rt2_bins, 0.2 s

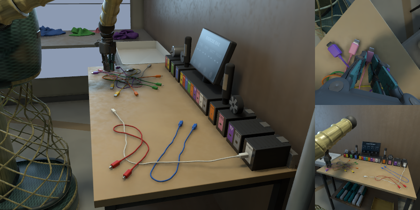R 510 162 20, 0 0 -100, 80 60 0, 16. Base. Camera 564 -1401 523, 13 89 -43, 99 -13 2

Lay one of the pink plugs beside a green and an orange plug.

0 131 126 141 128 128 128 255 128 128 128
